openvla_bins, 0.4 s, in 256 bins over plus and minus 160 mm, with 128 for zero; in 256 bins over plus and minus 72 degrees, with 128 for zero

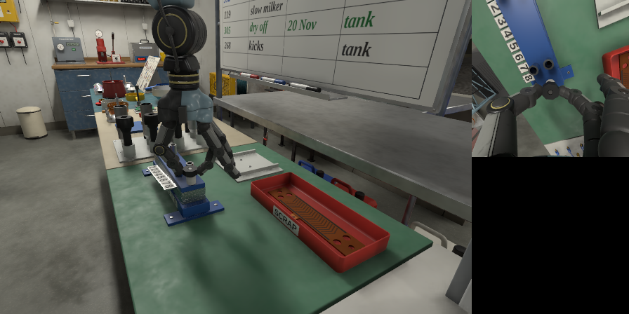R -105 22 600, -1 91 40, 100 -2 7, 26, tips 0 -26 175, 30 95 176, 0 24 178, -30 102 174. Base. Camera 380, 1 -92 -40

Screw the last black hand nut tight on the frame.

128 128 128 126 202 160 19 128 128 129 128 128 128 128 128 129 128 128 128 128 128 128
